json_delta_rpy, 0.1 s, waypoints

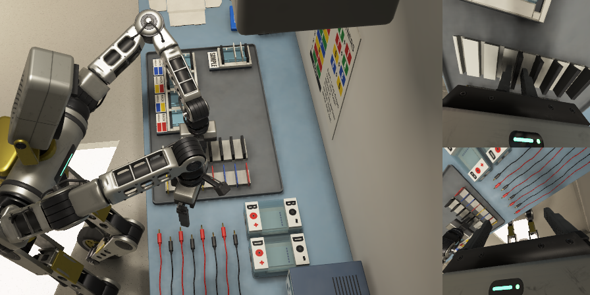R 490 -44 332, 0 0 -100, 0 -100 0, 110. L 387 293 36, 0 0 -100, 92 39 0, 20. Base. Camera 748 -671 1559, -16 54 -83, 96 29 0

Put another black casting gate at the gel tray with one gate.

{"right": {"position": {"x": 0.1, "y": -0.1, "z": 0.0}}, "left": {"position": {"x": -0.2, "y": 0.0, "z": 0.3}, "rotation": {"roll": -0.1, "pitch": -0.1, "yaw": -0.3}, "grip": 0.06}, "base": {"forward": -0.1, "left": 0.0, "turn_left": 0.0}}
